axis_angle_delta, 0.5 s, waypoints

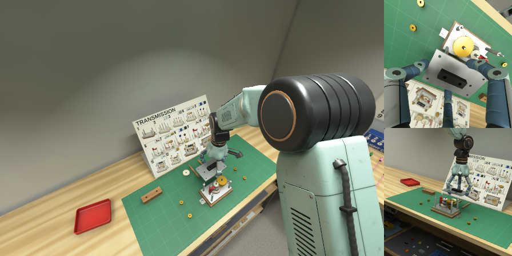R 487 50 113, 0 0 -100, -48 87 1, 82, tips 0 -49 147, 42 25 147, -43 25 147. Base. Camera 57 201 725, 75 -8 -66, -11 -99 0

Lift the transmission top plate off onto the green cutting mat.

position: 7.3 2.4 -3.5; rotation: 0.41 -0.90 0.16 0.2; gripper: 6.7; thumb: 0.0 0.4 0.0; index: -1.3 -0.4 -0.2; middle: 1.4 -0.3 -0.2
base: 0.0 0.0 0.0
